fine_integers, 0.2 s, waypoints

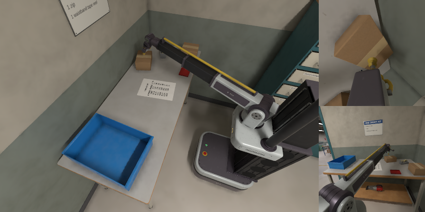R 998 -344 144, 42 -15 -89, 89 -12 44, 40. Camera 446 760 943, 21 -58 -79, -94 -34 0
99779,-34433,14365,20667,17670,3199,4000

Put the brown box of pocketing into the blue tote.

100016,-34771,14053,20659,17606,3153,4000
